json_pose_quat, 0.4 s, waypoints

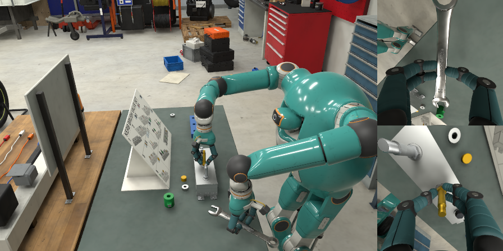R 483 4 83, 0 1 -100, 76 -65 -1, 9, tips 0 -13 145, 12 13 146, -12 14 146. L 461 376 102, -11 -9 -99, 79 59 -14, 12, tips 0 17 130, 12 -13 131, -12 -12 131. Base. Camera 732 1007 830, -16 -86 -49, -98 20 -4
{"right": {"position": [0.483, 0.004, 0.083], "rotation": [0.004, -0.908, -0.419, -0.002], "gripper": 0.009, "thumb": [0.000, -0.013, 0.145], "index": [0.012, 0.013, 0.146], "middle": [-0.012, 0.014, 0.146]}, "left": {"position": [0.461, 0.376, 0.102], "rotation": [0.028, -0.445, -0.892, 0.066], "gripper": 0.012, "thumb": [0.000, 0.017, 0.130], "index": [0.012, -0.013, 0.131], "middle": [-0.012, -0.012, 0.131]}, "base": [0.000, 0.000, 0.000]}

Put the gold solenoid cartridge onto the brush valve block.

{"right": {"position": [0.486, 0.004, 0.081], "rotation": [0.005, -1.000, 0.007, -0.001], "gripper": 0.000, "thumb": [0.000, -0.003, 0.141], "index": [0.012, 0.005, 0.143], "middle": [-0.012, 0.007, 0.144]}, "left": {"position": [0.461, 0.375, 0.103], "rotation": [0.032, -0.445, -0.893, 0.065], "gripper": 0.000, "thumb": [0.000, 0.004, 0.122], "index": [0.012, 0.002, 0.121], "middle": [-0.012, -0.001, 0.125]}}
